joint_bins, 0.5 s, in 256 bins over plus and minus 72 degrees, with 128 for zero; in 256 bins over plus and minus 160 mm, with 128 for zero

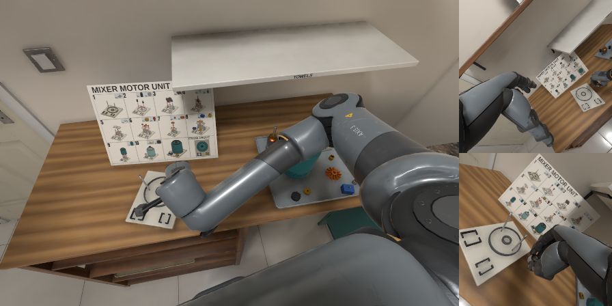R joints 61 39 -96 125 17 -88 111, 432 18 1033, 4 -1 -100, 100 -2 4, 11, tips 18 33 123, 25 61 124, 6 61 124, -14 42 57. L joints 15 89 44 124 110 -103 25, 390 328 1487, 0 1 -100, -94 34 0, 96, tips 17 13 122, 29 -106 123, 6 -107 125, -18 -107 121. Torso joints 842. Base. Head -20 54. Camera 120 -25 1588, 56 -20 -80, -34 -94 0

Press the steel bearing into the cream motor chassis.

136 110 127 95 133 158 108 1 128 128 128 128 128 128 128 128 128 128 128 128 128 128 128 128 128 128 128 255 128 128 128 128 128 128 128 128 128 128 128 128 128 128 128 128 128 128
